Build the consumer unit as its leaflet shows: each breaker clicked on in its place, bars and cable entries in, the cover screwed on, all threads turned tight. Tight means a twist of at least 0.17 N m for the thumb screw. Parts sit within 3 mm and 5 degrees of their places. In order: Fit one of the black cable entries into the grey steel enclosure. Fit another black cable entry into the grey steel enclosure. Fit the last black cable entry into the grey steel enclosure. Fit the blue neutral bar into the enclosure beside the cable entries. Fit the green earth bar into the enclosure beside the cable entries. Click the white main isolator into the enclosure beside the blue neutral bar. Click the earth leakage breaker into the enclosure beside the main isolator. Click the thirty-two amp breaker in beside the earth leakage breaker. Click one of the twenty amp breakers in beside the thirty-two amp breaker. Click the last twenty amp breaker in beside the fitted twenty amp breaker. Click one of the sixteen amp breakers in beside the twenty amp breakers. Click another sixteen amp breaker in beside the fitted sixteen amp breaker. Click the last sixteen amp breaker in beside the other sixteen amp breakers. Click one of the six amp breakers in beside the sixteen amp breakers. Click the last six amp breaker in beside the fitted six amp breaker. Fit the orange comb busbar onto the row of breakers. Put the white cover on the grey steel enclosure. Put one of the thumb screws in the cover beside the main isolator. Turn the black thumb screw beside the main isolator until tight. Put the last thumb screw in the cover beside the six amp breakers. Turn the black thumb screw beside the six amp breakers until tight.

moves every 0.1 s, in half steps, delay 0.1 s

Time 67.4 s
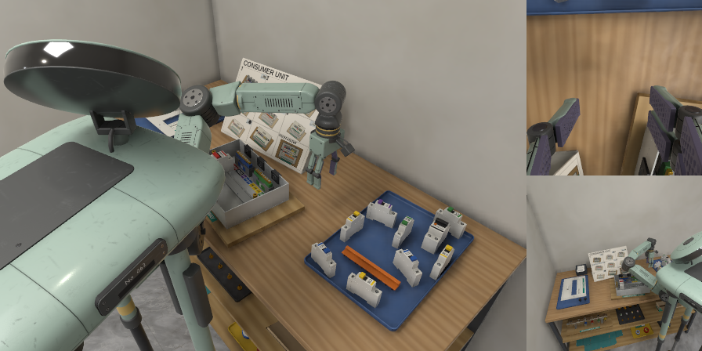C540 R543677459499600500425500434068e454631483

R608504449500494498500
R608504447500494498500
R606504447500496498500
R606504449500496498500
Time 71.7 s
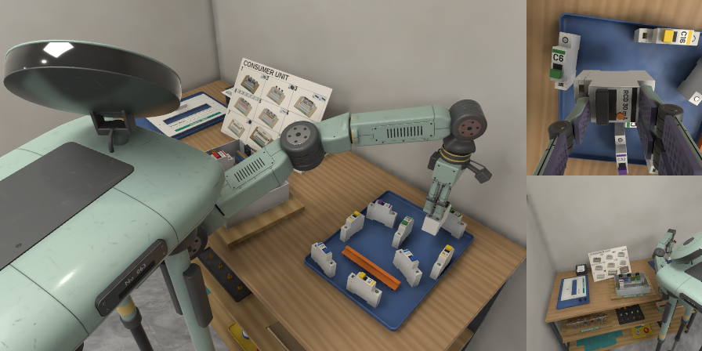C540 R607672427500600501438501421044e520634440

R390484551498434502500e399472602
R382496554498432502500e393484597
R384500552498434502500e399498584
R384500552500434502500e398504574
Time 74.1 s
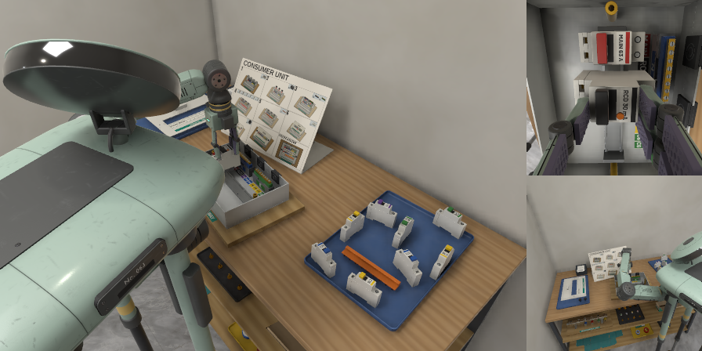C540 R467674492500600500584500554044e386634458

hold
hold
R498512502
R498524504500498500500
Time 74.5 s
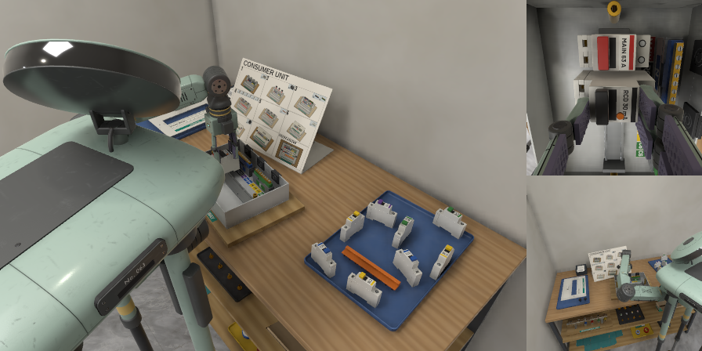C540 R467678492500600500584500554044e385635458

R497528506
R495524506
R498520504
R500518500
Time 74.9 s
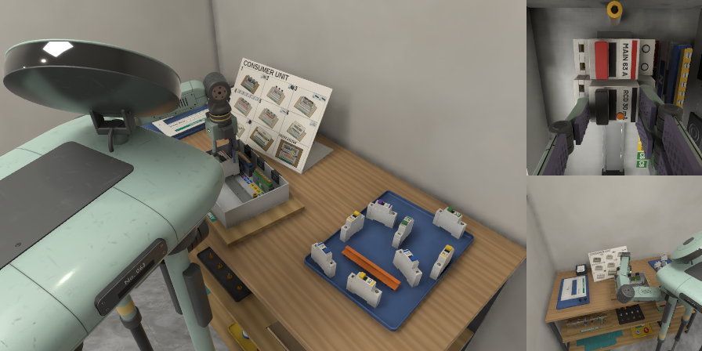C540 R466683493500600500584500554044e384638458

R500524500
R500530500
R500532500
R500528500
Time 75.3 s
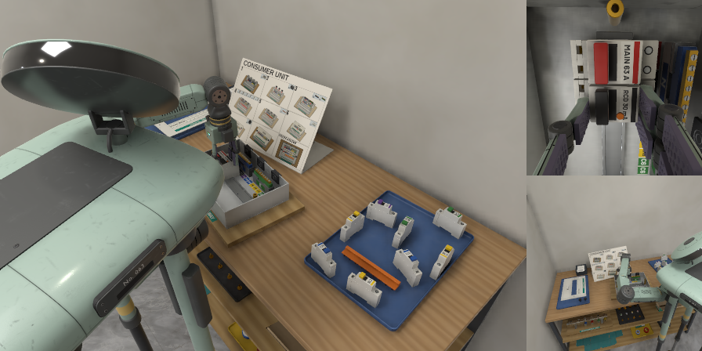C540 R466686493500600501584500554044e384639459

R500514500
R500502500
R500498500
hold
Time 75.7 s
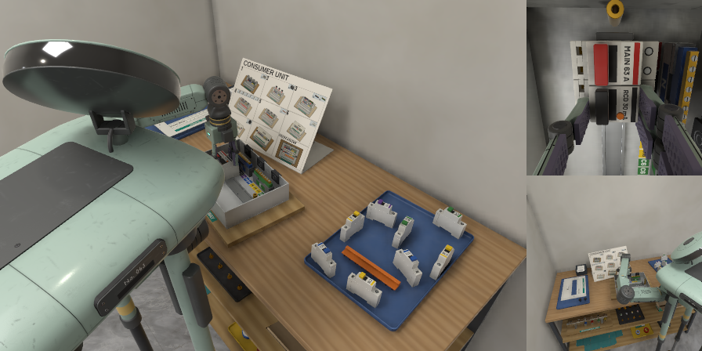C540 R466686493500600501584500554044e384639458

hold
R500498500498500500511
hold
hold
hold
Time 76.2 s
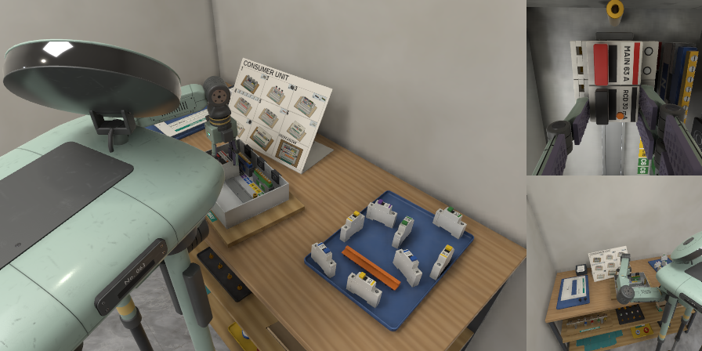C540 R466685493500600500584500554049e384639458

hold
hold
R500492500
R502474498
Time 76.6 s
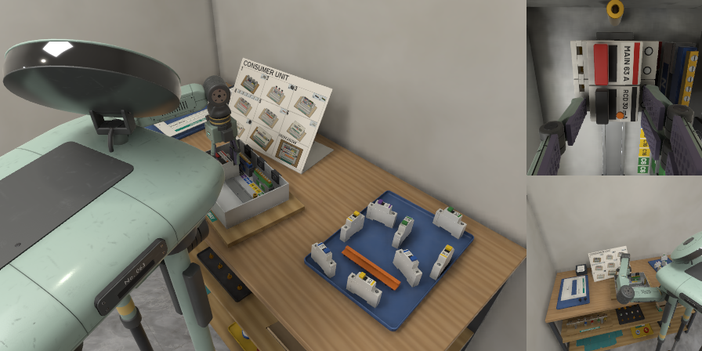C540 R466685493500600500584500554055e384639458

R523458490500506500513
R555450476500518500500
R584460463500526500500
R606482453500532500500e577480554
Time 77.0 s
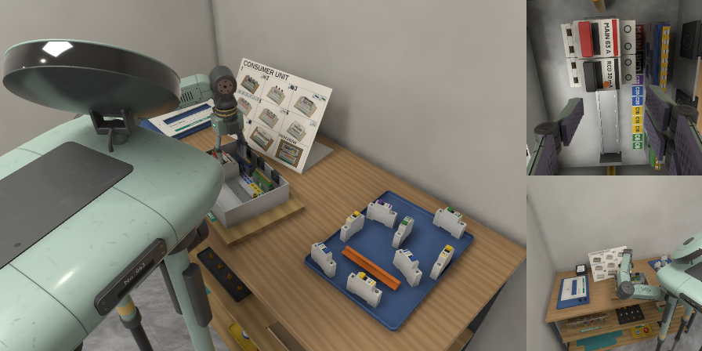C540 R474676489500600500588500547065e388634461

R616500450500534500500e588486558
R616508450500534500500e595486552
R616506448500534498500e601488549
R618506448500536498500e615516558
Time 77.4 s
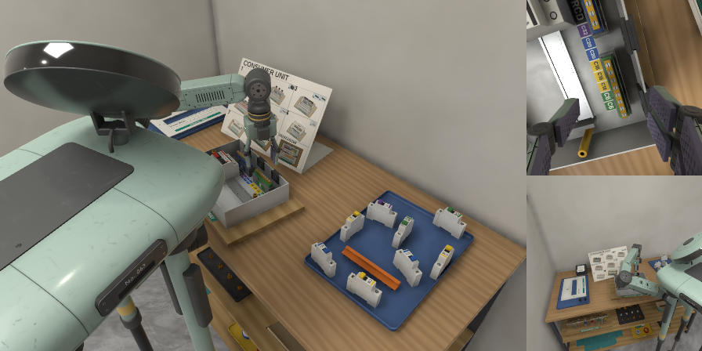C540 R499676478499600500597501523068e407630472

R616506450500536498500e623524553
R618508448498536500500e625510535
R614506448500534498500e625498517
R618504448500534498500e626502509
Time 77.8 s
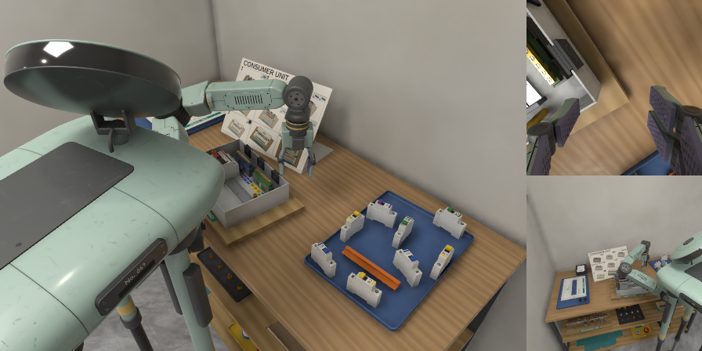C540 R524677467499600500600501496068e434631482

R616504450500534498500
R618506450500536498500
R618506448500536498500
R616506450500534498500
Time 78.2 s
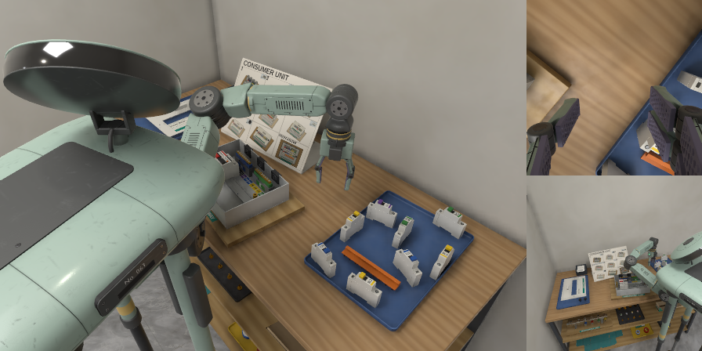C540 R550678456499600500595501470068e462632482

R616506452500534496500
R612506453500532496500
R591508461500526498500
R557514476500518498500
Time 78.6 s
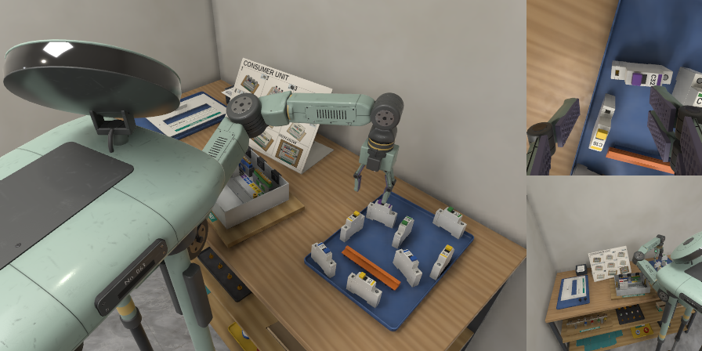C540 R574679444499600500585501447068e488634474

R527514493
R510508501500502498500
hold
hold
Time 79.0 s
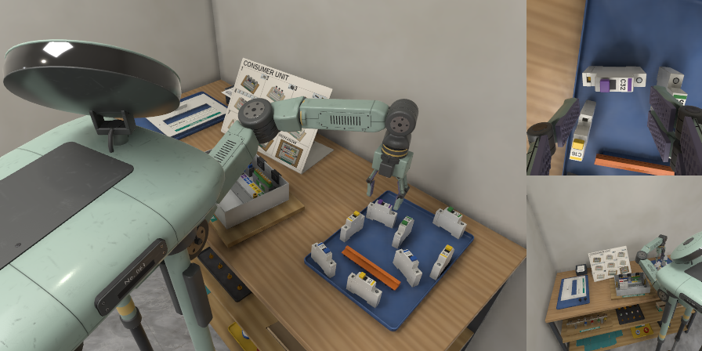C540 R580682442499600500582500442068e496636470

hold
hold
R500510500500500500485
R500524500
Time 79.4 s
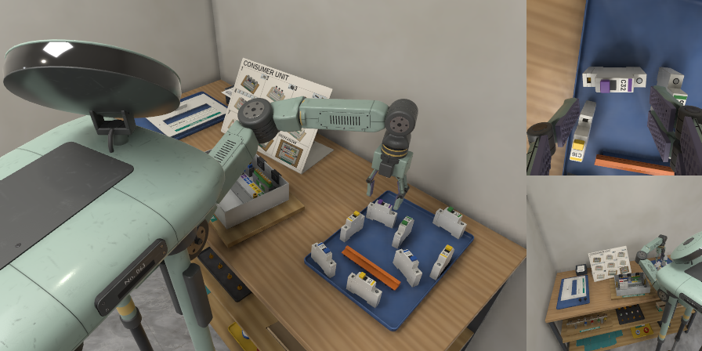C540 R580682442500600500582500442068e495636470

R500534502
R500538502
R500534500
R500526500
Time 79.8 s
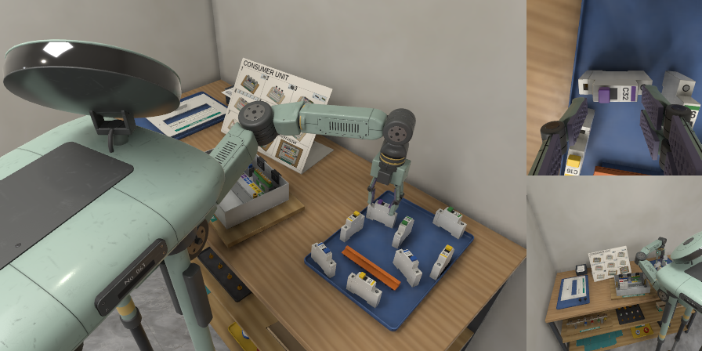C540 R580689443499600500582500442053e495639471

R500514500
hold
hold
R500500500500500500489
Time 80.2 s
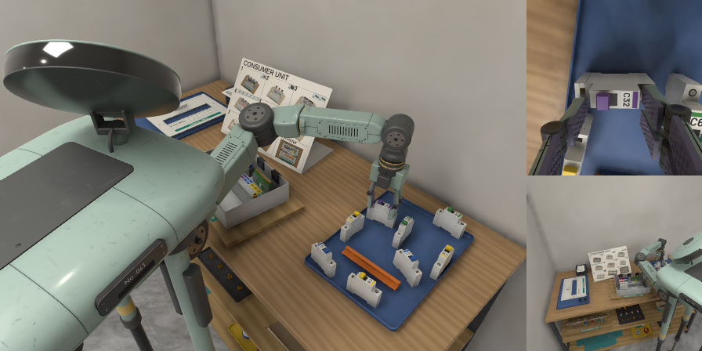C540 R580692443500600500582500442053e495640472

hold
hold
hold
hold
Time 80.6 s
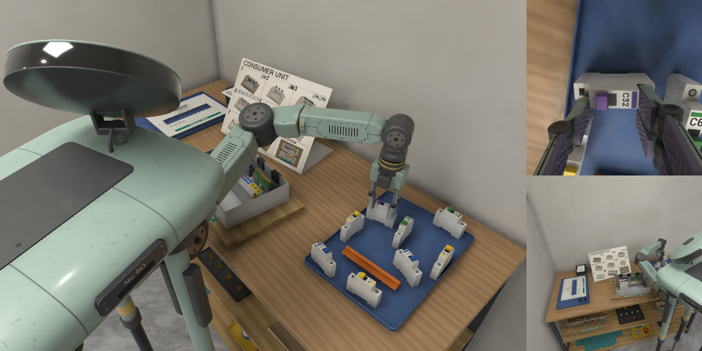C540 R580692443500600500582500442044e495640472

hold
R500482500500500500490
R500460500500500500490
R500424500500500500490e501474486
R494398501
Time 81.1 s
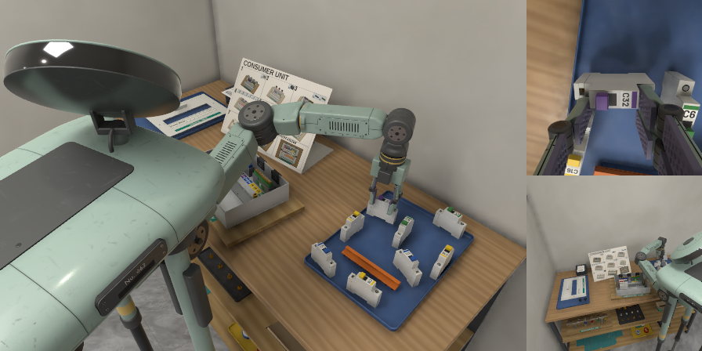C540 R580686443500600500582500442044e495638471

R465402512500490500500
R429424527502478500500
R401460540500470500500
R387486544500464500500
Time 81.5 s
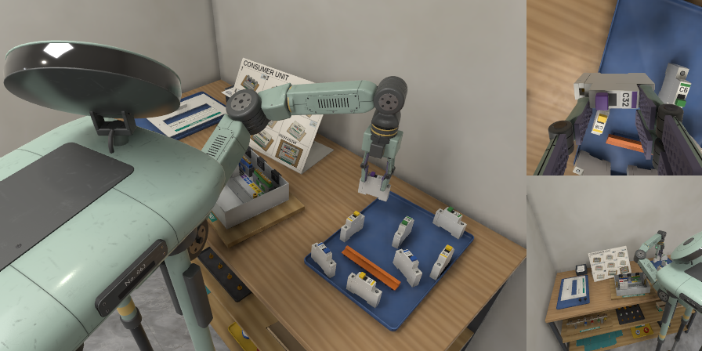C540 R570667446501600501587500451044e488629471

R380498548500462502500
R381498546498462502500e380496532
R381500546498462502500e379500523
R381500546500462502500e376500513
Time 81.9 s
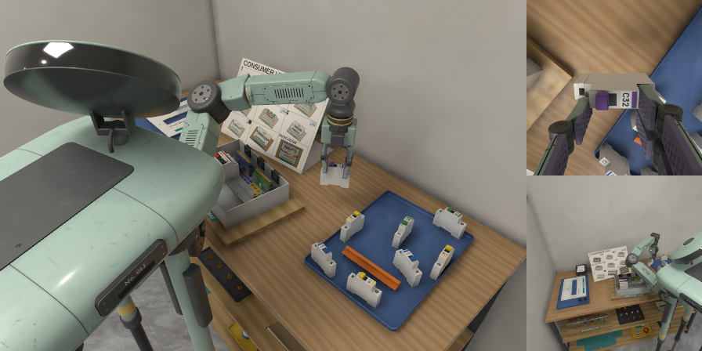C540 R544666456501600500597499478044e462626479

R383500544500462502500
R378500547500462502500
R378500547498462502500
R381500546498462502500
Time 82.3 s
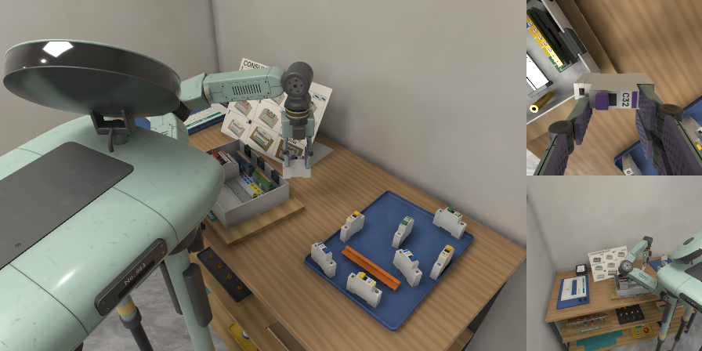C540 R518666466501600500600499506044e434627480

R381498546500462502500e385520470
R383498544500464502500
R381500546500462502500
R383506546500462502500
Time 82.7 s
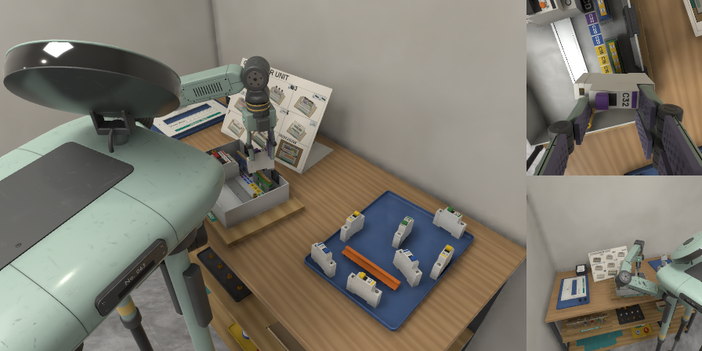C540 R493665476501600500594499533044e409630473

R395530541500466502500
R416554533500474502500
R452558519500486502500
R481546506e480530496
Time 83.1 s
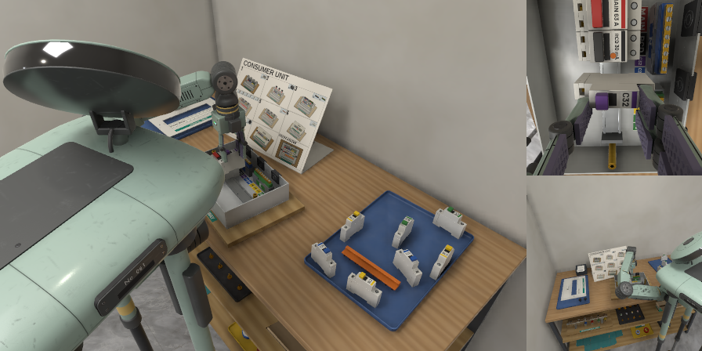C540 R472673484500600500585500553044e389637463

R498526502
hold
hold
R500498498
hold
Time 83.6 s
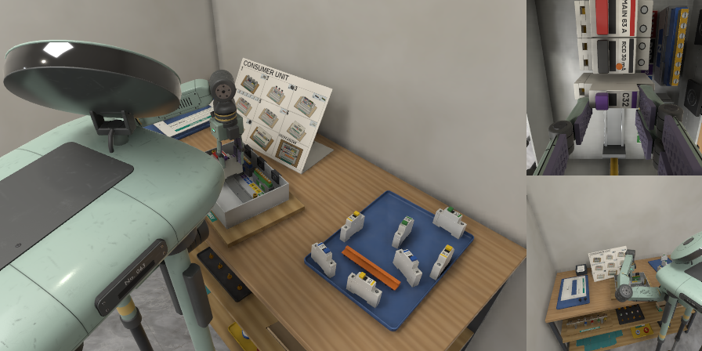C540 R471678485500600500584500554044e387641463

R500500500
R500506502e496496496
R498518504e492484485
R495526506500498500500e490484483
R495526506e489496489
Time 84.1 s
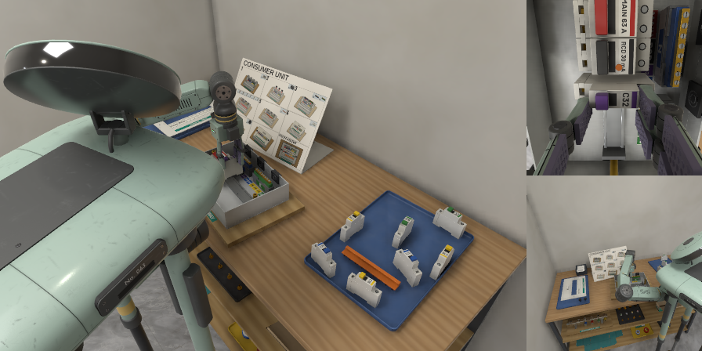C540 R471680485500600500585500553044e387639462

R498524504e492508497
R498520502
R498520502
R500524500
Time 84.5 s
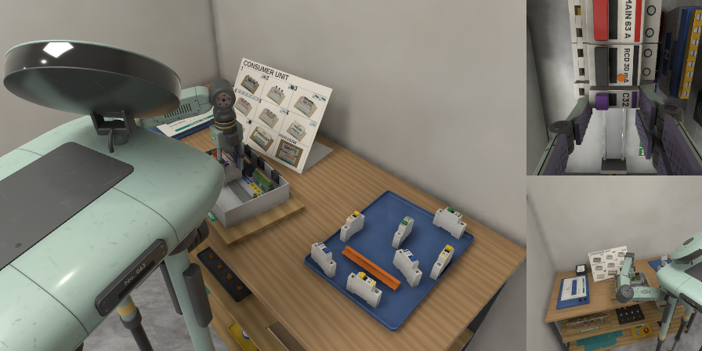C540 R470685486500600500584500554044e385640460

R500528500
R500528500
R500520500
R500506500
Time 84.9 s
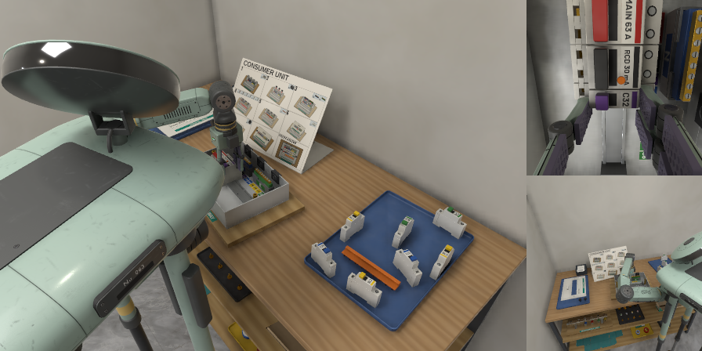C540 R470686486500600501584499554044e385640461

R500500500
R500498500
hold
R500498500498500500500
hold
R500498500498500500511
hold
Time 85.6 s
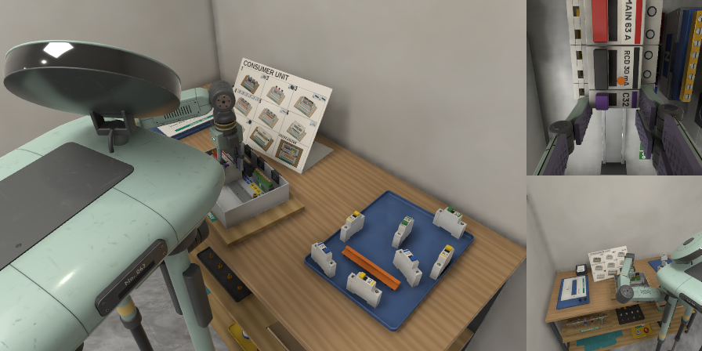C540 R470686486500600501584500554044e385640460

hold
hold
hold
hold
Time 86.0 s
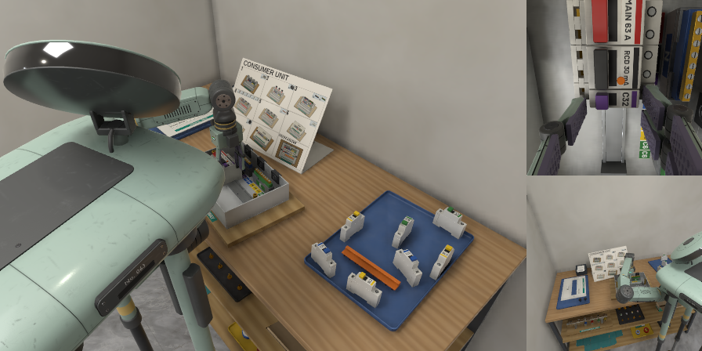C540 R470685486500600500584500554055e385640460

R500492498
R502478496
R518472480500510500513
R543476450500530500500
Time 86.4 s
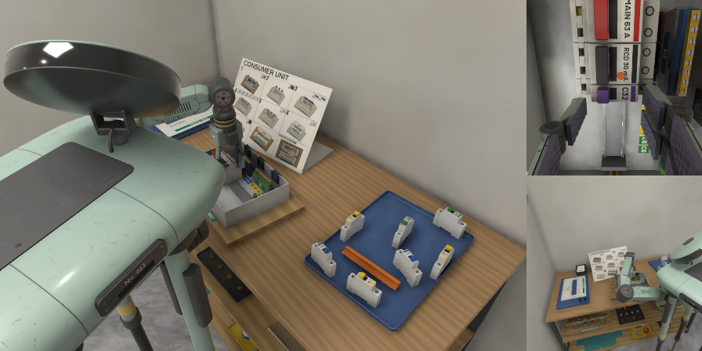C540 R471682485500600500585500553055e385639460

R562486426500544500500
R573494415500552500500
R576500413500554500500e569492550
R578500408500554500500e583490553
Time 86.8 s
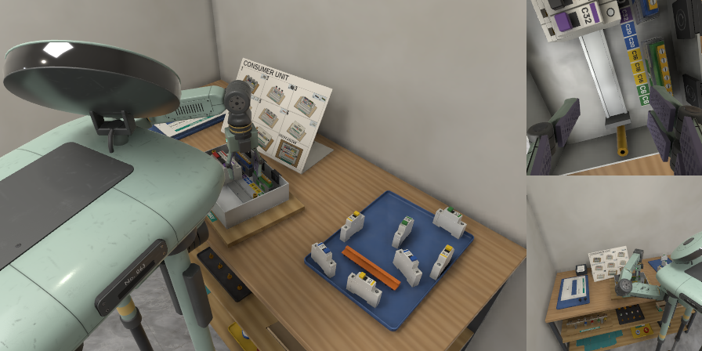C540 R485680469500600500597500522068e394635466

R578500410498552500500
R578500410498554500500
R576500411498554500500
R578500410498554498500e619488533
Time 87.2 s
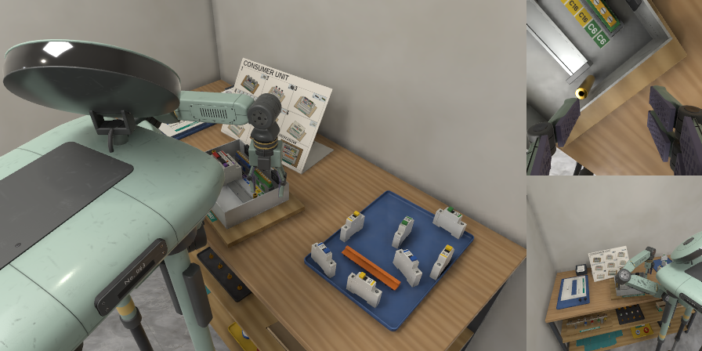C540 R501680450499600501598501482068e414631477

R580500410498554498500e639516539
R578500410498552498500e646520527
R578500410498554500500e644502505
R578498412500554500500e634490488
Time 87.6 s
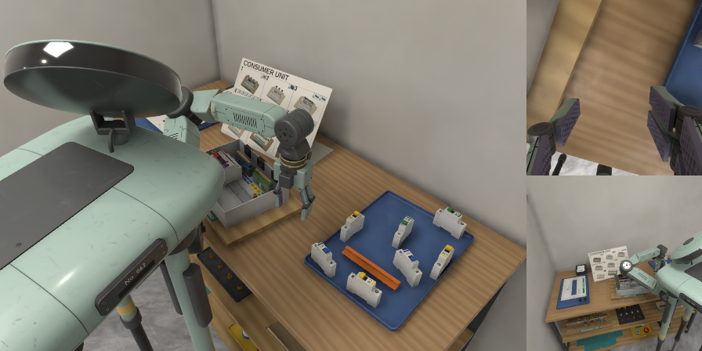C540 R518680430499600500583501444068e443632483

R576498413500552498500e627492477
R573500415498550498500
R557504434498538498500
R536512462500524498500
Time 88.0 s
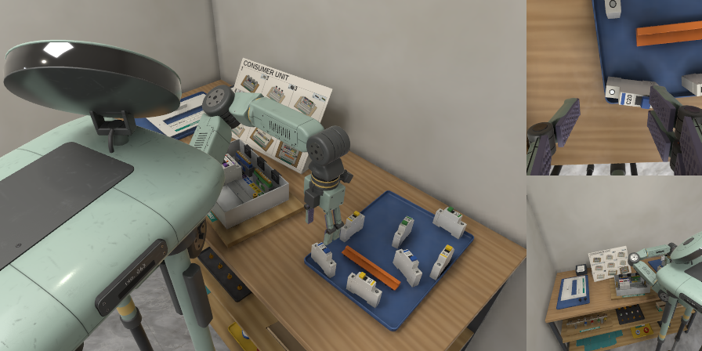C540 R534679411499600500556501417068e472630478

R518514482500512498500
hold
hold
hold
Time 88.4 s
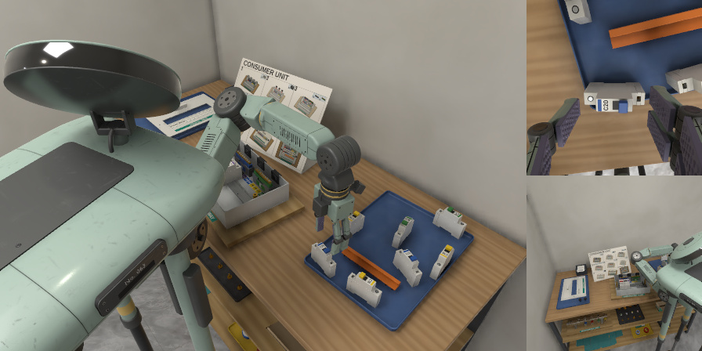C540 R538681407500600501549501413068e480630476

hold
R502512500498500500485
R502524500
R502534502
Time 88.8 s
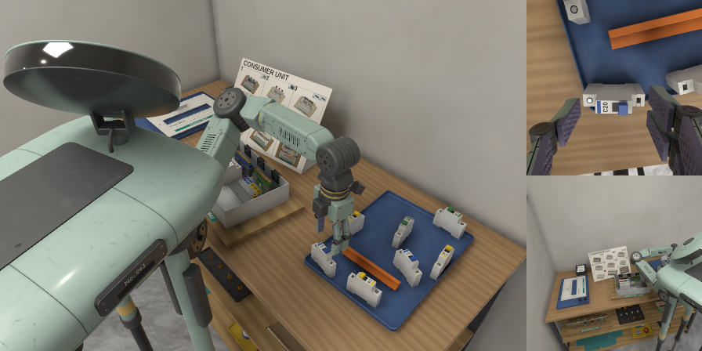C540 R538683407500600500550500413064e480631476

R500538502
R500534500
R500526500
R500514500
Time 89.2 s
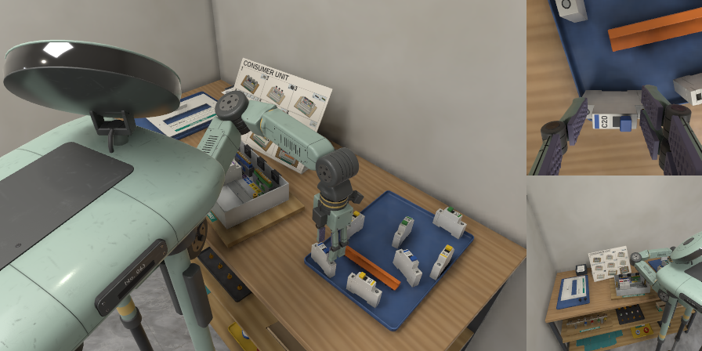C540 R538691408500600500550500413053e480633477

hold
hold
R500498500500500500489
R500500500
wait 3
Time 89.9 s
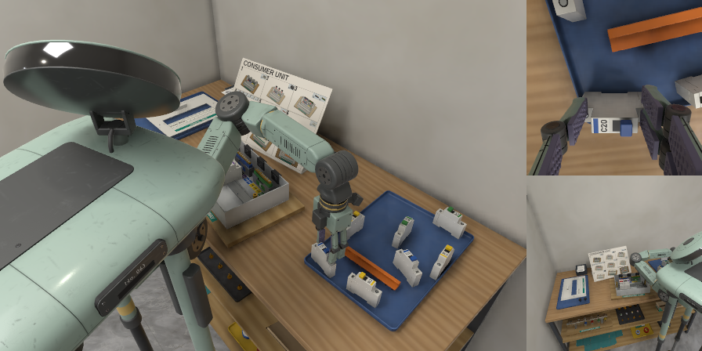C540 R538692408500600500550500413053e480634477

hold
hold
hold
hold
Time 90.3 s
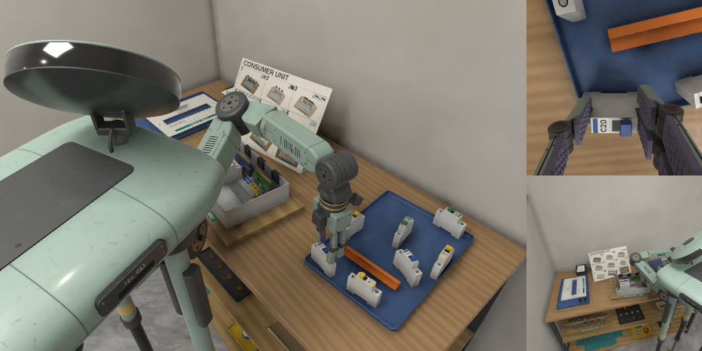C540 R538692408500600500550500413045e480634477

hold
R500482500500500500490
R500460500500500500490
R500428500500500500490e497476490
R498402502e493470487
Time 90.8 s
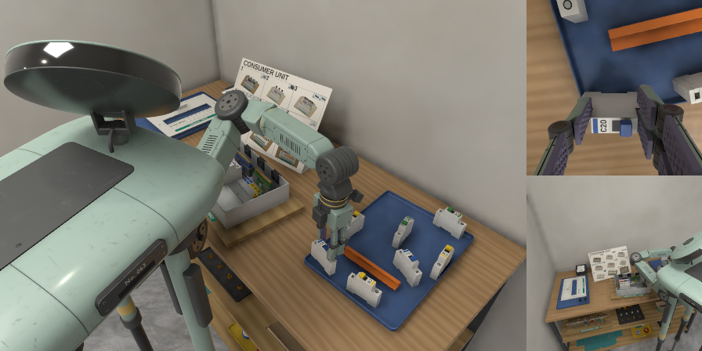C540 R538688408500600500550500413044e480632477

R484394518500510500500e479472494
R466408539502524500500e461490510
R443446564500538500500e442524532
R424482587500550502500e423552548
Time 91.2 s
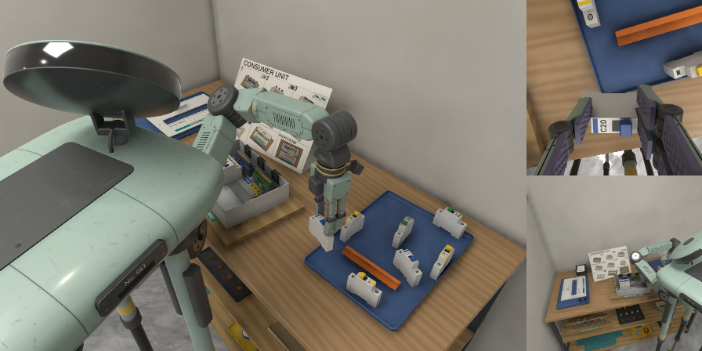C540 R534667412501600500542500409044e475628476

R419500596502556502500e389536541
R417504596502558502500e359506521
R418504592502556502500e347494504
R418502594500556502500e346494488
